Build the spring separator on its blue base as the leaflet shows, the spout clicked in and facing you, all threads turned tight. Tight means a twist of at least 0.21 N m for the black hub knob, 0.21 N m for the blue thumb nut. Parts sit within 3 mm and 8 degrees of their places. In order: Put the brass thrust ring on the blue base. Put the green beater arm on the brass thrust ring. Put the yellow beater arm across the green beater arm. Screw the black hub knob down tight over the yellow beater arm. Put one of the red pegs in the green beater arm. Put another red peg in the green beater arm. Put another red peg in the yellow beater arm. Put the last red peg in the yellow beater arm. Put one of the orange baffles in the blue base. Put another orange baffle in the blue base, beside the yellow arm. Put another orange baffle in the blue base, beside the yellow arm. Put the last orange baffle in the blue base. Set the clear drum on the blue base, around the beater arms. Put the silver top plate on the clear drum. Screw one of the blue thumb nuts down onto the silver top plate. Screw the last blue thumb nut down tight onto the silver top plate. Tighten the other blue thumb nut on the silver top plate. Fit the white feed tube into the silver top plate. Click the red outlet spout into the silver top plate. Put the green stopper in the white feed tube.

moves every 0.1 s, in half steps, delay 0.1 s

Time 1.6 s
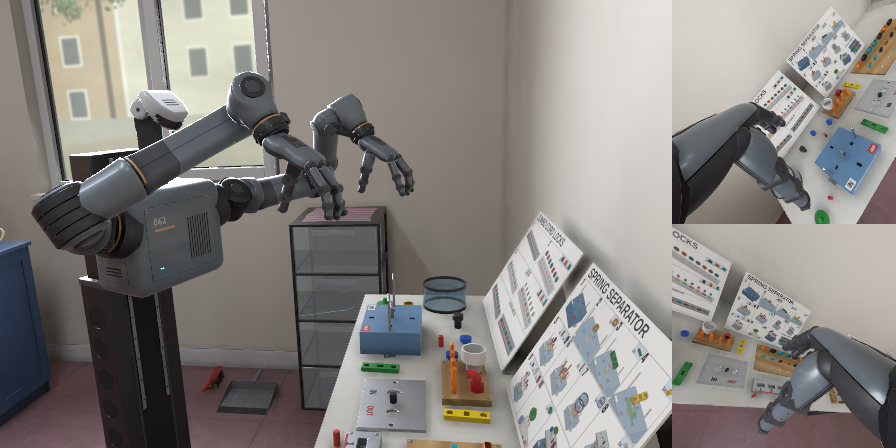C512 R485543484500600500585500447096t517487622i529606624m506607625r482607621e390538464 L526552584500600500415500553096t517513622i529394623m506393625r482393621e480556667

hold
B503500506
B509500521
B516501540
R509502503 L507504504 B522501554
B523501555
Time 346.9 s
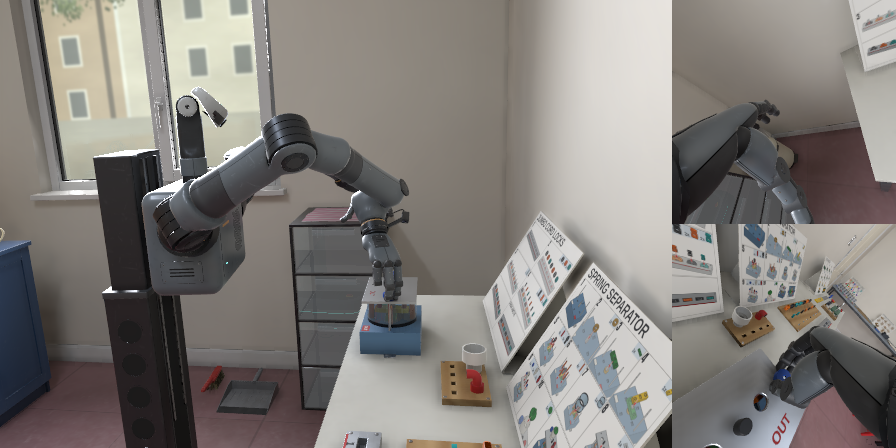C512 R525605544501600498517498401016t521530623i525562624m506563625r486543556e476517506 L519589670501600500407501464096t517532609i531374610m506373611r480374607e416543703

R499498499500580500500
R497498500500560500500
R496498501500524500500
Rt505529488i499489495m500479490
hold
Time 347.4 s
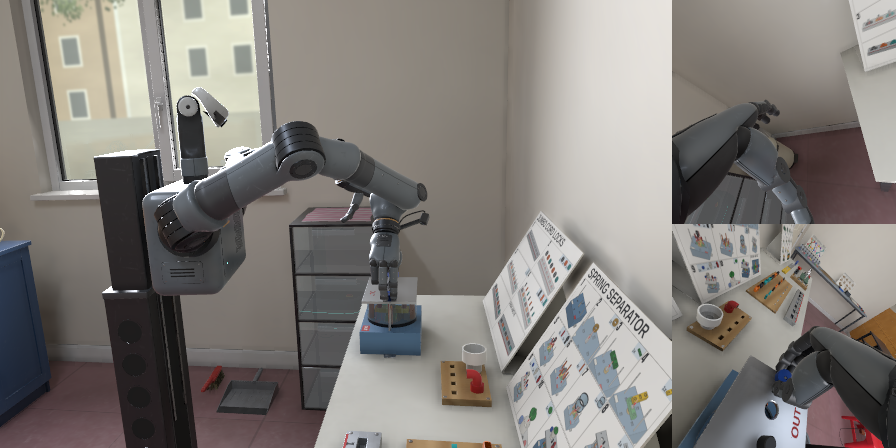C512 R525605543500600499477499403016t517530623i525560624m506565625r486543556e479520510 L519590670500600500407500464096t517532609i531374610m506373611r480374607e416543703

hold
R494498500500520500500
R494498500500536500500
R494498500500528500500
hold
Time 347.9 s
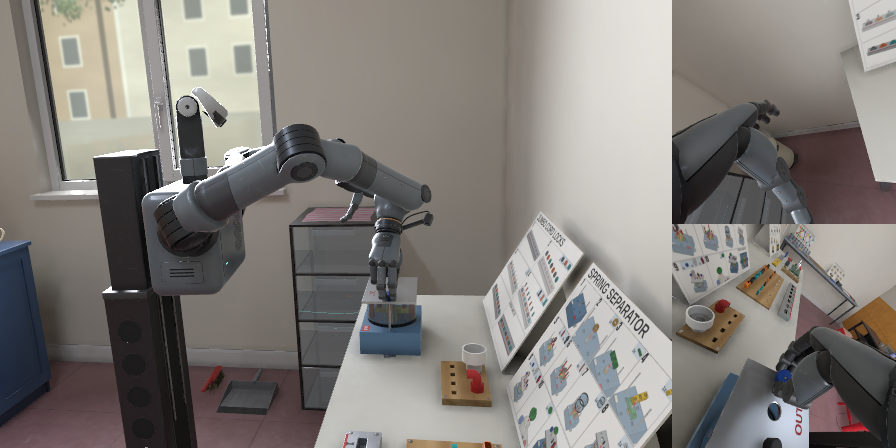C512 R525605543500600498464499407017t516530623i525560623m506565625r486543556e480522510 L519589670501600500407501464096t517532609i531374610m506373611r480374607e416543703

hold
R493498502500518500500
R493498502500532500500
R494498503500524500500
Rt508530488i499491497m500478489
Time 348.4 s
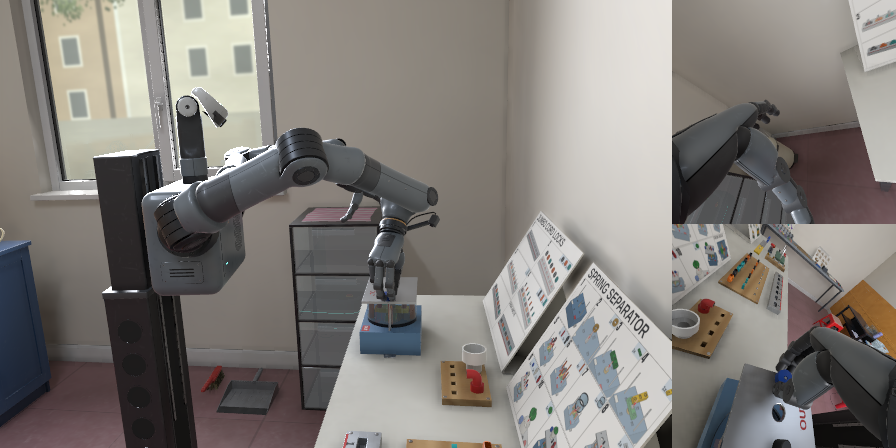C512 R525605543500600499451499413017t515530623i525560623m506565625r486543556e481524510 L519589670501600500407501464096t517532609i531374610m506373611r480374607e416543703

hold
hold
hold
R494498503500518500500
R494498503500530500500
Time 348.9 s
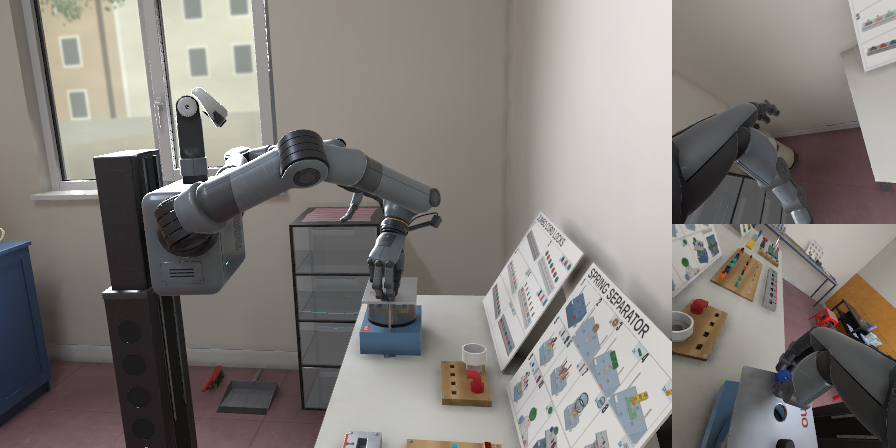C512 R525605543500600499448499415017t516530623i525560623m506565625r486543556e481524510 L519589670501600500407501464096t517532609i531374610m506373611r480374607e416543703

R494498503501522501500
R494498503501510501500
hold
hold
R494498503500518500500
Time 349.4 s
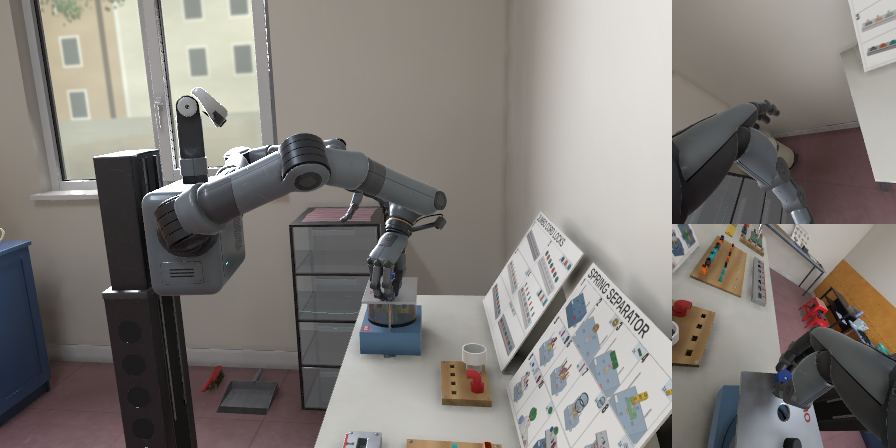C512 R525605543500600499437499423017t516529623i525560623m506565625r486543556e482526510 L519589670501600500407501464096t517532609i531374610m506373611r480374607e416543703

R494498503500530500500
R494498503500524500500
hold
hold
Rt507524492i499494498m500482492
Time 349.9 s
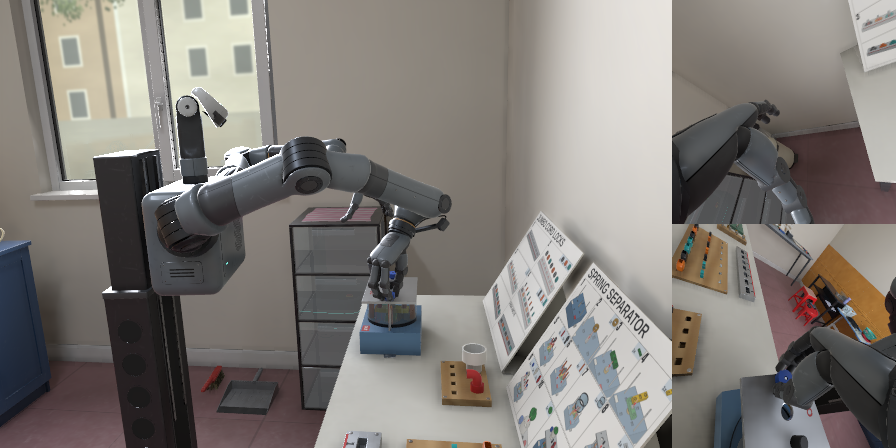C512 R525605542500600499427499432017t515529623i525559623m506565625r486543556e483528509 L519589670501600500407501464096t517532609i531374610m506373611r480374607e416543703

Rt503508498i500498499m500494498
Rt500499500i500501500m500501500
Rt500499500i500501500m500501500
Rt500499500i500502500m500502500
Rt500499500i500502500m500502500
Rt501495500i501506500m500505500r500499502
Rt502494500i501509500r500499505
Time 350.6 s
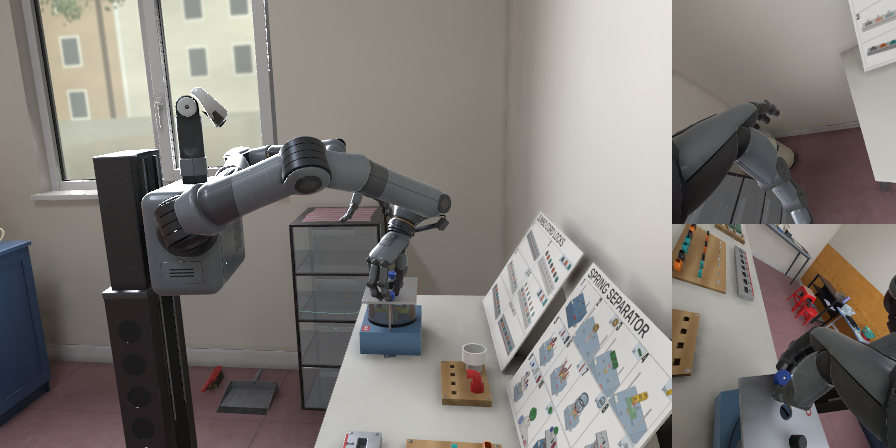C512 R525605543500600499426499433023t514526623i525563624m506568625r486543556e483528509 L519589670501600500407501464096t517532609i531374610m506373611r480374607e416543703

Rt502496500i501510500m500503499r500499506
R500500500i500505501r500499505
Ri500501501r500499505
Rr500499504
Rr500499503
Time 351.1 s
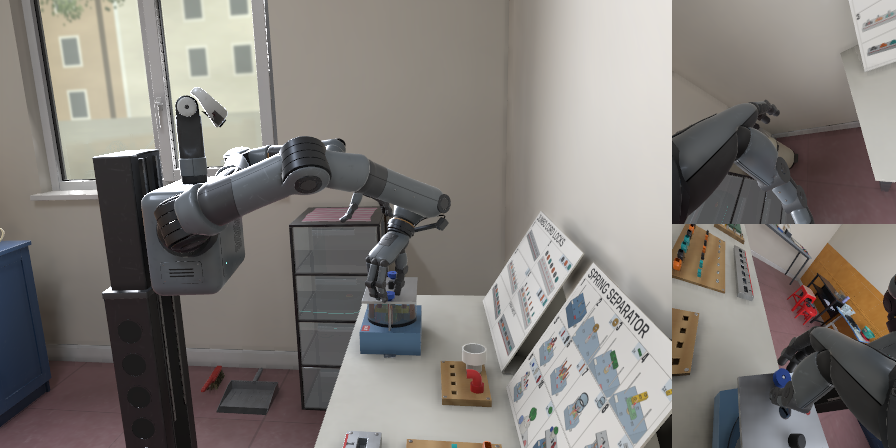C512 R525605543499600499426499433035t516521623i526573625m506572624r487541563e483528509 L518589670501600500407501464096t517532609i531374610m506373611r480374607e416543703

hold
Rr500500501
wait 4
R500502500
hold
hold
hold
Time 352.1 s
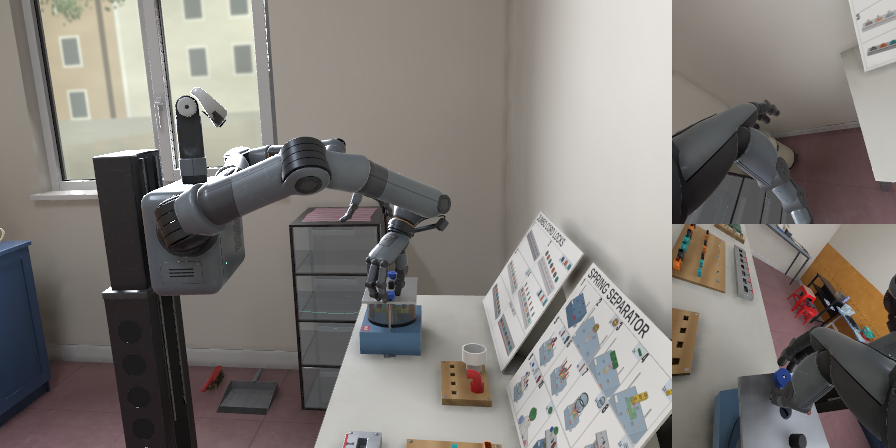C512 R525605543499600499426499433035t516521623i526572625m506572624r487540567e483528509 L518589670501600500407501464096t517532609i531374610m506373611r480374607e416543703

R500498500500502500500t501504500i500495500m500495500
R500498500500504500500e499496504
R500500500500506500500i499495500
R499500499500506500500t500503500i499495500m500495500
R499500499500504500500i499495500
R500500500500504500500t500503500i499494500m500495500
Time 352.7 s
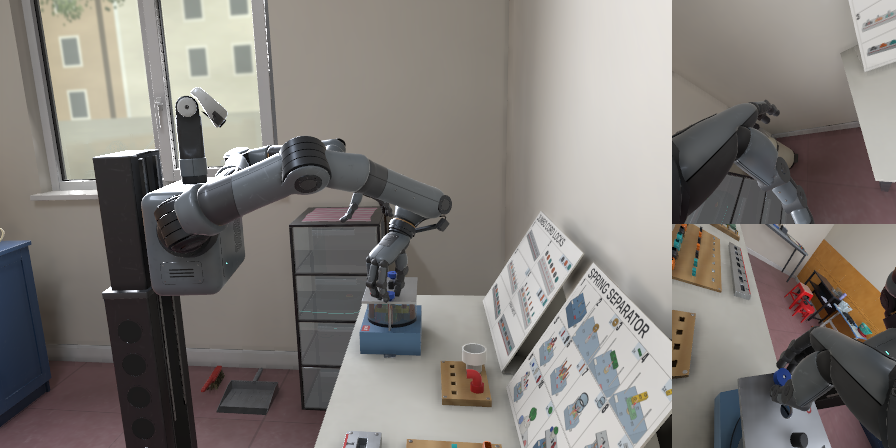C512 R525605543499600499423499436025t517525623i525566625m506567624r487540567e483528510 L518589670501600500407501464096t517532609i531374610m506373611r480374607e416543703

R500500500500506500500t500499501i500499500m500499500
R501500501500510500500t501511498i499493498m500495498r500500499
R501500501500532500500t502524492i499488495m500489495r500500497
R500500500500552500500t504533486i499482493m500484492
R500500500500540500500t505531487r500500497
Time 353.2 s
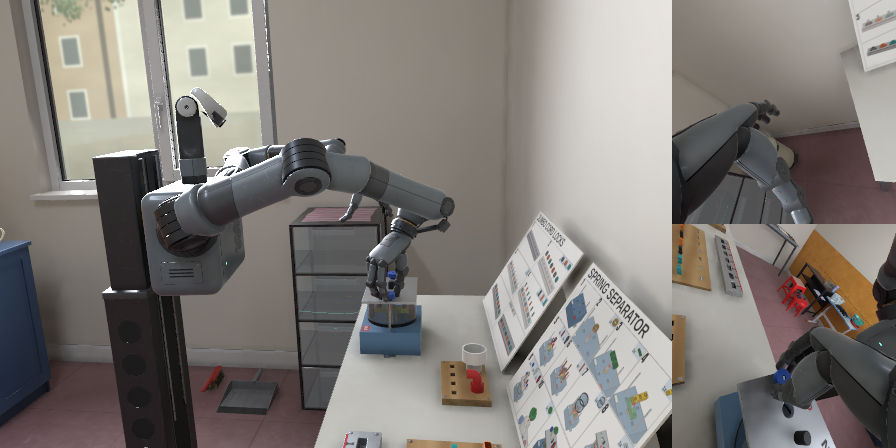C512 R525605543499600499415499447020t516528623i525563625m506564624r487540565e483529509 L518589670501600500407501464096t517532609i531374610m506373611r480374607e416543703

Rt507532487i499482493m500482492r500500497
Rr500500497
Ri499483494r500500497
hold
Rr500501497
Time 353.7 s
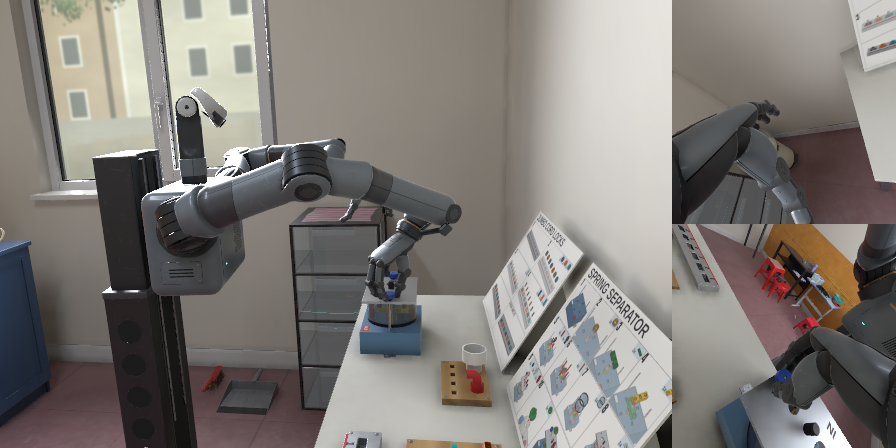C512 R525605542499600499407499463017t517529623i525561624m506564624r487541560e483531507 L519589670501600500407501464096t517532609i531374610m506373611r480374607e416543703

R499498504500504500500
R499498504500522500500
R499498504500536500500r500501498
R499498504501528499500
hold
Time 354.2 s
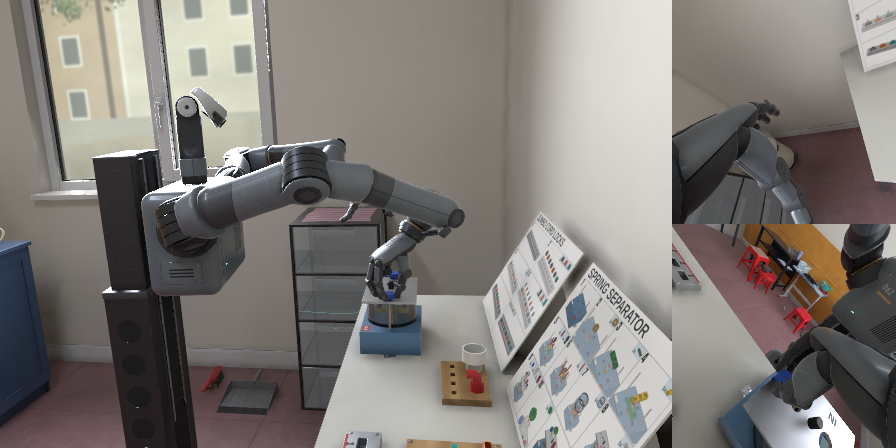C512 R525605542499600499402498479016t515529623i525560624m506564624r487542557e483532505 L519589669501600500407501464096t517532609i531374610m506373611r480374607e416543703

Ri499486494r500501500
hold
hold
hold
R499498507500498500500t504517495i499493497m500490496
R499498507500496500500t500501500i500500501m500499500
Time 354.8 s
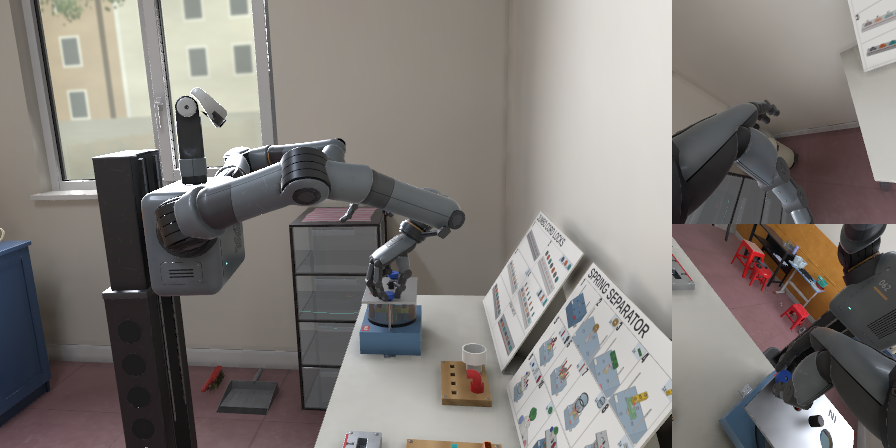C512 R525605542499600499402499481016t515529623i525559624m506564624r486543556e483532504 L518589669501600500407501464096t517532609i531374610m506373611r480374607e416543703

R499500507500496500500t500499500i500501500m500501500
R499500507500494500500t500499500i500501500m500501500
R499500504500494500500t500498499i500501499m500502499
R500500503500494500500t499498500i500501500m500502500
R500500503500494500500t500494500i501508500m500506500r500498504
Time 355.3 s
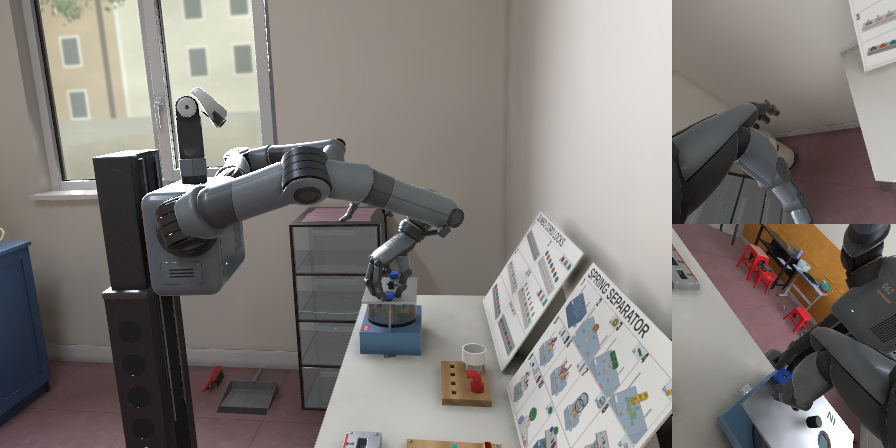C512 R525605543499600499403499477023t515526623i525563625m506567624r486543556e483532505 L518589670501600500407501464096t517532609i531374610m506373611r480374607e416543703

R500498503500488500500t501495501i501510500m500504500r500497506
R500500500501460501500t502497501i501509500r500498507e499484518
R499500499501430501500i500503500r500499506
R500498500500416500500i500499500 L500500500
R500500503500414500500
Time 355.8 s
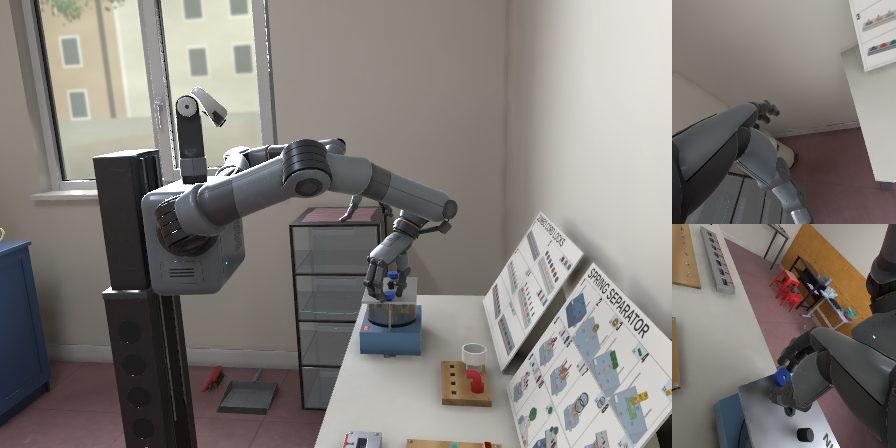C512 R525605543499600499419499442034t517521624i526573625m506571624r487540565e483529509 L518589670501600500407501464096t517532609i531374610m506373611r480374607e416543703

R500500503500414500500r500500501
R500500500500414500500
R500500500500414500500r500500501e476460493
R499498501500420500500
R499498501500450500500t499500500
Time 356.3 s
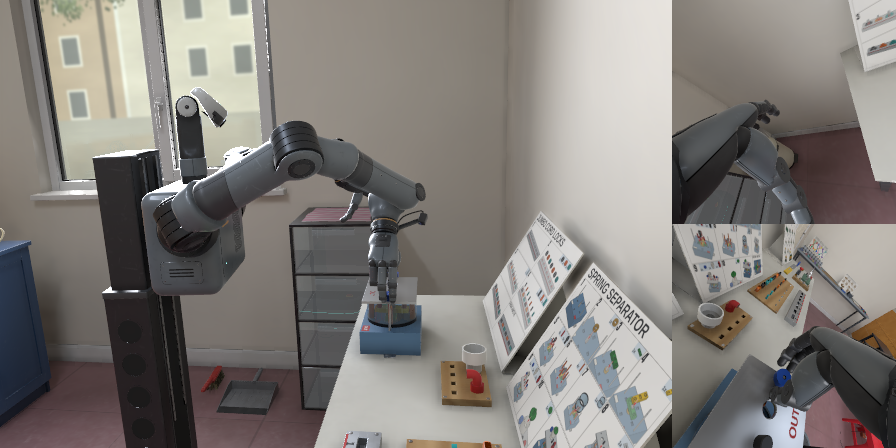C512 R525605543500600499487499401033t517522624i526572625m506571624r487540567e479520509 L519589670501600500407501464096t517532609i531374610m506373611r480374607e416543703

hold
R501500499500498500500 L500500500
hold
R499500501
hold
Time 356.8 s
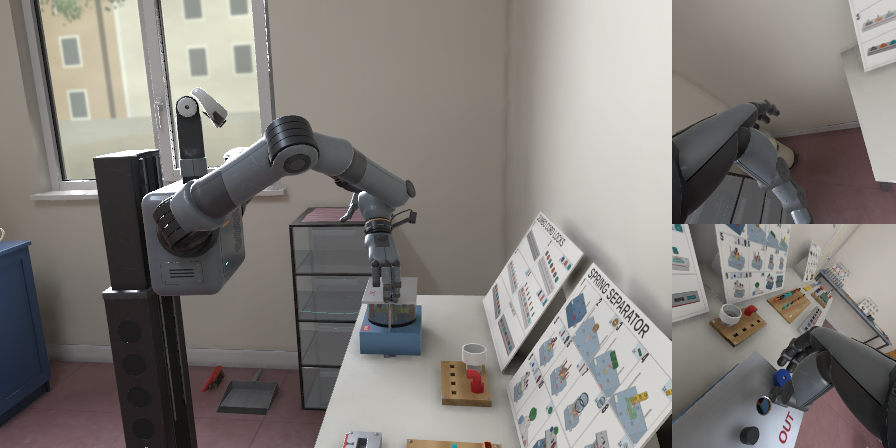C512 R525605543500600499502499400033t516522624i526572625m506571624r487540567e477518508 L519589670501600500407501464096t517532609i531374610m506373611r480374607e416543703

hold
hold
R501500499500502500500t500506500i500495500m500495500
R500500500500504500500
R499500499500506500500i500495500m500495500
R500500500500506500500t500505500i500495500m500495500
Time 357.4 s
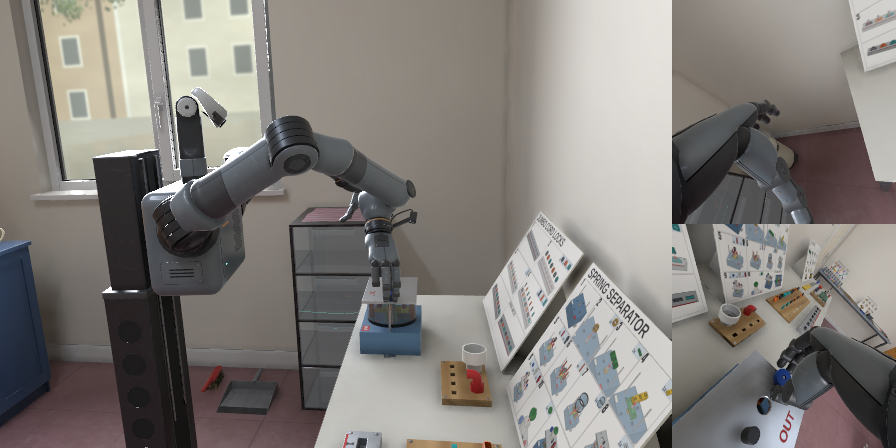C512 R525605543500600499500499400026t516526624i525568625m506568624r487540567e477518508 L518589670501600500407501464096t517532609i531374610m506373611r480374607e416543703

R500500500500506500500t501500500i500495500m500495500
R500500500500506500500t501501500i500499500m500499500
R500500500500504500500t502514496i500494498m500495497r500500499
R500500500500510500500t503527491i499489496m500489495r500500497
R500500500499534499500t504535485i499484494m500485493
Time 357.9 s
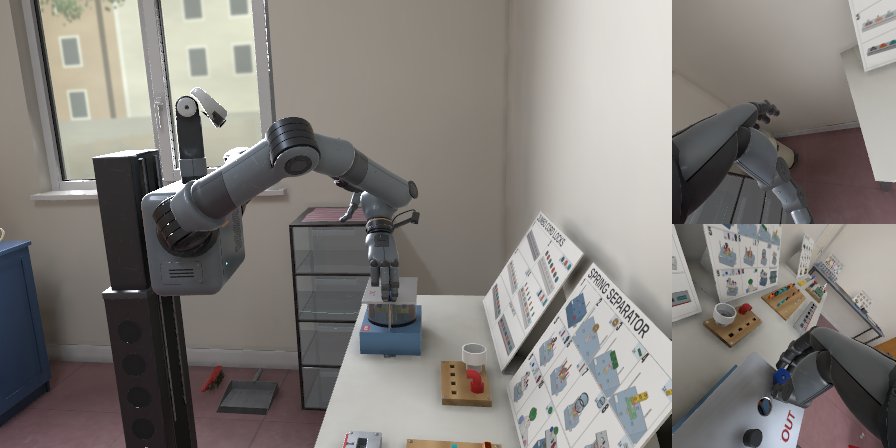C512 R525605543500600499495499400021t517527624i525565625m506565625r487540567e478518508 L518589670501600500407501464096t517532609i531374610m506373611r480374607e416543703

R500500497499552499500i499484494m500485493r500500497
R499500499500538500500i499483494m500484493r500500497
Rt509533486r500500497
Rt511533486r500500497
R497498500500502500500
